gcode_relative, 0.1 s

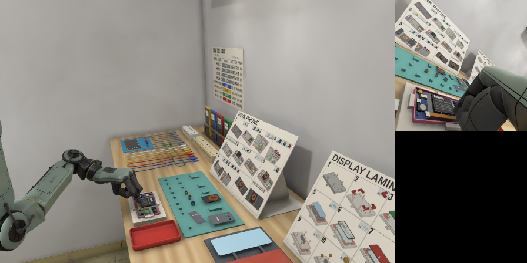R 361 300 46, 46 -10 -88, 86 -18 47, 0, tips 27 52 97, 24 56 149, 8 53 90, -13 48 80. Camera 619 -724 603, -3 96 -29, 100 1 -5

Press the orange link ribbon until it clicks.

G91 G1 X-3.6 Y4.3 Z-1.4
